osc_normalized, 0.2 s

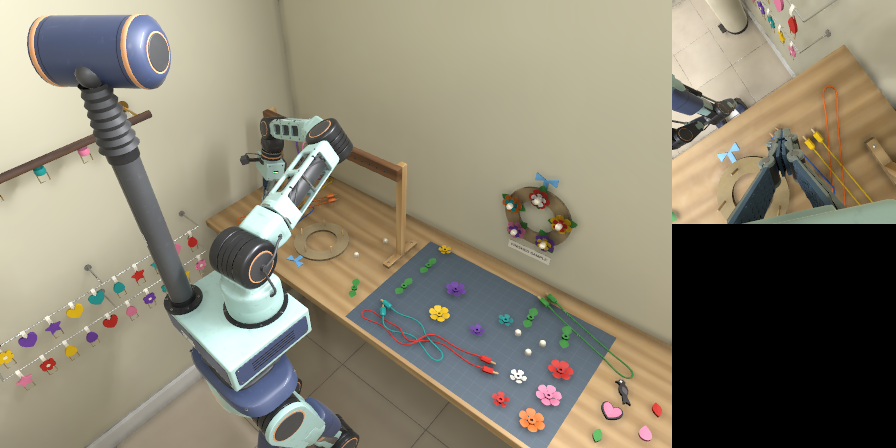R 375 434 134, -24 9 -97, 30 95 1, 0. Base. Camera -315 -697 1123, 50 57 -65, 71 -70 -7

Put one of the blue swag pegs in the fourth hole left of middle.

[0.000, 0.000, 0.000, 0.000, 0.000, 0.000, 1.00, 0.000, 0.000, 0.000]
